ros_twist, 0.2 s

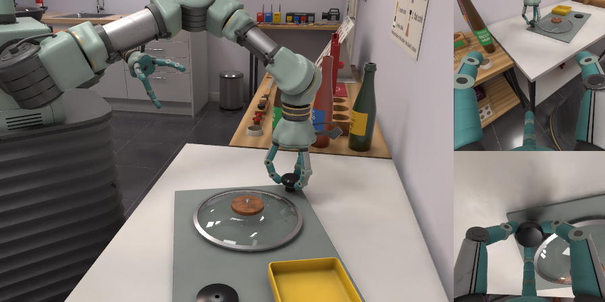R 519 -437 43, 0 0 -100, -92 -40 0, 39, tips 0 -27 146, 24 15 146, -24 13 146. L 427 87 162, 20 -89 -40, -83 -37 42, 142, tips 0 82 147, 71 -41 147, -71 -41 147. Camera -29 -1051 476, 47 78 -41, 85 -52 -1

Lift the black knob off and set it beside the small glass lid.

right_twist: {linear: {x: 0.000, y: 0.000, z: -0.013}, angular: {x: 0.00, y: 0.00, z: 0.00}}
right_gripper: {position: 0.025}
right_thumb: {thumb_x: 0.000, thumb_y: 0.000, thumb_z: 0.000}
right_index: {index_x: 0.000, index_y: 0.000, index_z: 0.000}
right_middle: {middle_x: 0.000, middle_y: 0.000, middle_z: 0.000}
left_twist: {linear: {x: -0.001, y: -0.002, z: 0.000}, angular: {x: 0.00, y: 0.00, z: 0.00}}
left_gripper: {position: 0.142}
left_thumb: {thumb_x: 0.000, thumb_y: 0.000, thumb_z: 0.000}
left_index: {index_x: 0.000, index_y: 0.000, index_z: 0.000}
left_middle: {middle_x: 0.000, middle_y: 0.000, middle_z: 0.000}
